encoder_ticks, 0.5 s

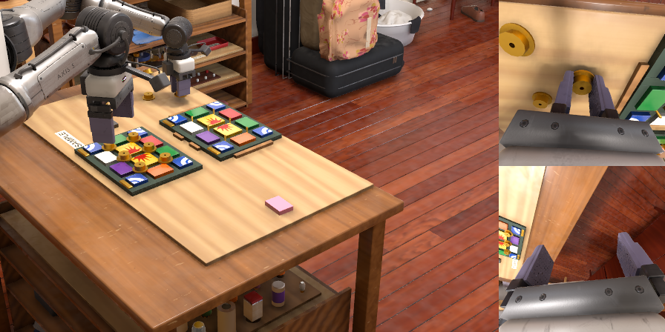R joints 114 45 -87 107 112 -104 65, 460 -203 358, 0 0 -100, 0 -100 0, 94. L joints 96 96 -113 96 88 -73 43, 340 642 45, 0 0 -100, 69 -73 0, 26. Torso joints 228. Base. Camera 941 -1415 991, -17 85 -49, 98 19 -1
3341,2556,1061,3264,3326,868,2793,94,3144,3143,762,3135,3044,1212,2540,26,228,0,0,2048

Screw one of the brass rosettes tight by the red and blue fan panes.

3341,2556,1061,3265,3327,869,2793,94,3138,3065,828,3151,3056,1152,3052,17,228,0,0,2048
